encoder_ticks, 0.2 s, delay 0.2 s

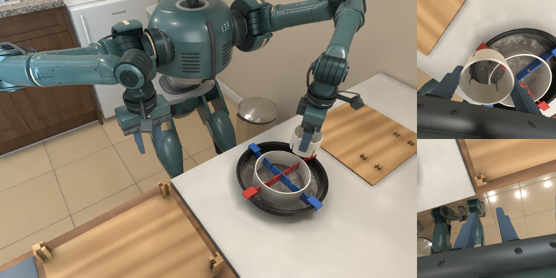R joints 136 70 -117 125 -69 95 -128, 339 -289 167, 0 1 -100, 0 -100 -1, 34. L joints 117 25 -114 90 -65 80 -88, 484 106 126, -1 1 -100, 56 -83 -2, 78. Torso joints 263. Base. Camera 827 -412 663, -61 36 -70, 50 86 1
3595,2846,716,3472,1269,3129,596,34,3378,2331,751,3069,1307,2960,1042,78,263,0,0,2048

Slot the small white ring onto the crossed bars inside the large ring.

3595,2846,717,3471,1270,3130,596,34,3346,2177,761,2935,1337,2953,1213,72,262,0,0,2048
